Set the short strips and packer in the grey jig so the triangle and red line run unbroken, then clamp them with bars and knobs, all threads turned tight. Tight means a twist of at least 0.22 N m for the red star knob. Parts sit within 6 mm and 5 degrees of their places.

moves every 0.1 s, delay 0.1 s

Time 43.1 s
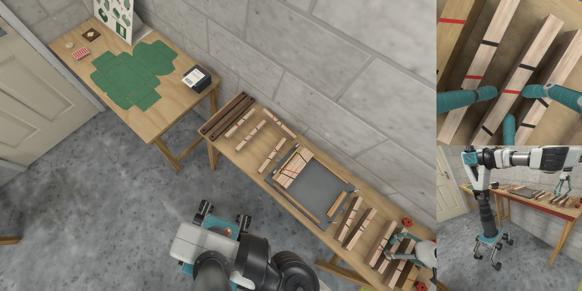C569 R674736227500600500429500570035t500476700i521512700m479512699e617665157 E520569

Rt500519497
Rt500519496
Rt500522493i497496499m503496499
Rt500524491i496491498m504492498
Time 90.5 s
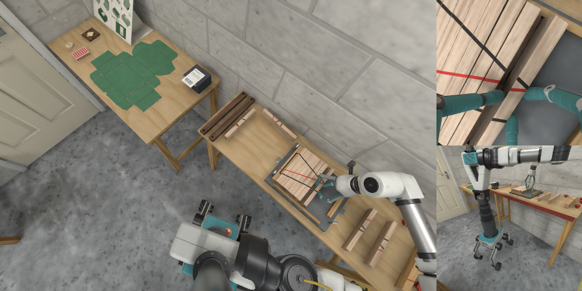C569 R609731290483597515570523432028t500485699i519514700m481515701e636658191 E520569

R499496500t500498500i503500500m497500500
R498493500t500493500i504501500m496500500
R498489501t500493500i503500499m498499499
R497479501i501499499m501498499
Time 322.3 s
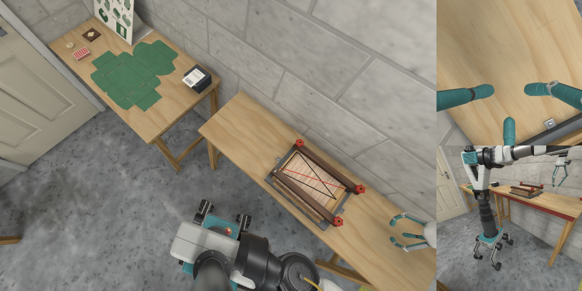C569 R671713242502600503403501526044t500472699i525514700m475514699e622648164 E520569

R562498486501499498500
R562498486501499498500
R561498486501499497500e516509526
R561498486501499497500e518512531
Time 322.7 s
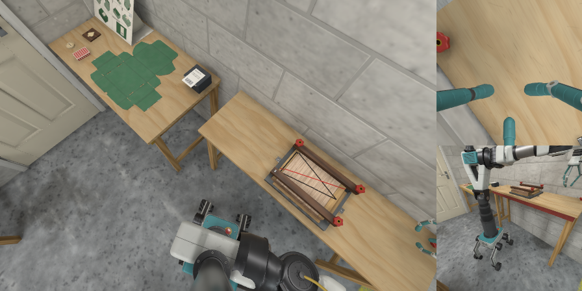C569 R691713238503600504403502525044t500472699i525514700m475514699e625649169 E520569

R561498487501499497500
R561500487501499498500
R557504487501499498500
R546517490
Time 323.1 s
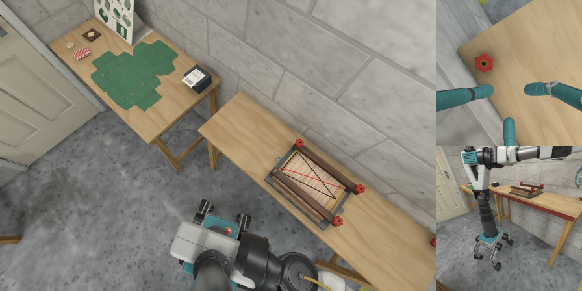C569 R713714234504600506403503524044t500472699i525514700m475514699e632653181 E520569

R533529493
R518537497
R508540499
R502537500500500498500
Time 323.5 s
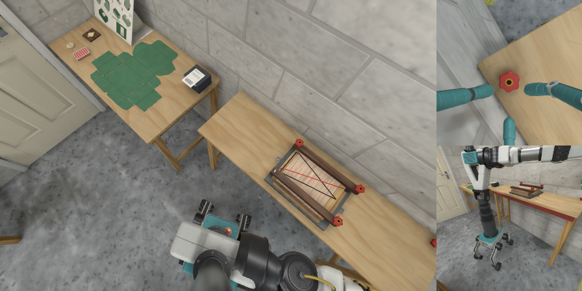C569 R725724231505600507403503523044t500472699i525514700m475514699e636656194 E520569

R499531500
R498519500
hold
hold
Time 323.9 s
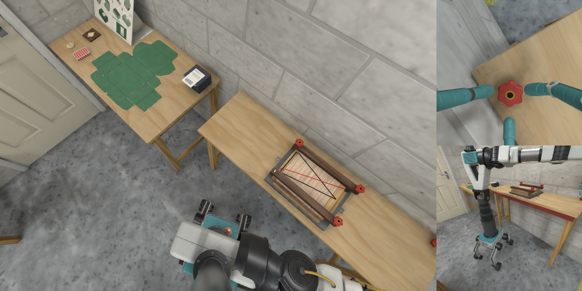C569 R725735232506600507403504523044t500472699i525514700m475514699e636658194 E520569

hold
R498505500
R498510500
R498514500
R498513500
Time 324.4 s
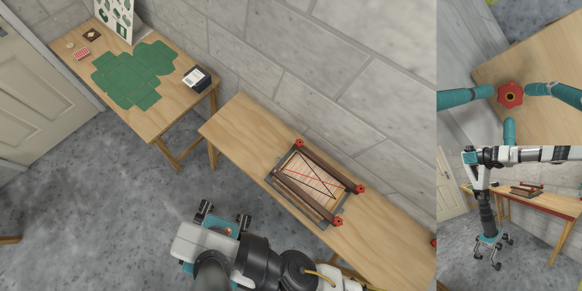C569 R725738232506600507403504523044t500472699i525514700m475514699e636659194 E520569

R498508500
R498503500
hold
hold
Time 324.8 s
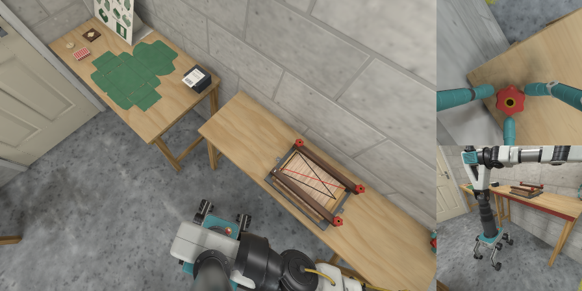C569 R726741232506600507403504523044t500472699i525514700m475514699e636659195 E520569

hold
Rt500504500i495498499m504498500
hold
Rt500504500i495498500m504498500
Rt500504500i496498500m504498500
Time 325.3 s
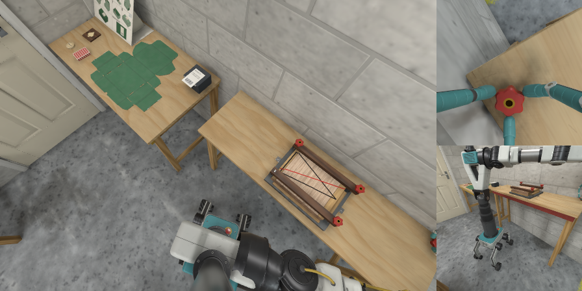C569 R726741232506600507403504523036t500475699i521512699m479513699e636659195 E520569

Rt500504500i501500500m504497500
Rt500508498i490494497m511494497
Rt500524491i468482486m531482486
Rt500531487i460477480m538477480
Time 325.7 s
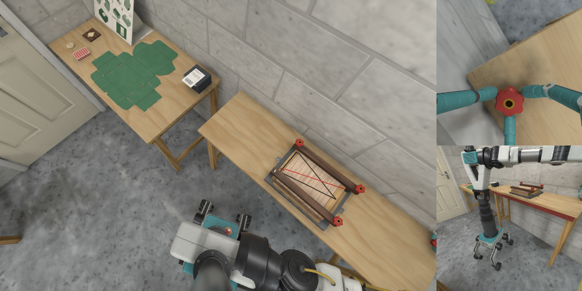C569 R726741232506600507403504523032t500478699i520511699m480512700e636659195 E520569

Rt500529489i461478481m538477481
Rt500528489i461478480m539475479
Rt500528489i459478480m540474479
Rt500529489i458478479m541473478
Rt500530488i457477478m542473477
